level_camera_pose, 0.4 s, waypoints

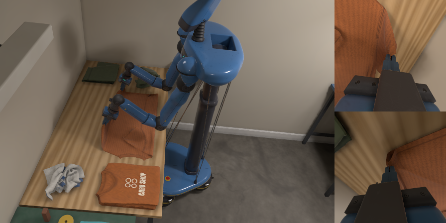R -225 1412 1838, -25 97 2, 92 24 -29, 2. L -284 1338 1360, -42 91 1, -91 -42 -6, 3. Base. Camera 1479, 7 66 75, 100 -10 0
R444853709475597502592524471002 L429835590458591501409458494003 B500500500

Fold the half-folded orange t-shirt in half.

R450852709465594502593535494000 L447830589445584502416445500001
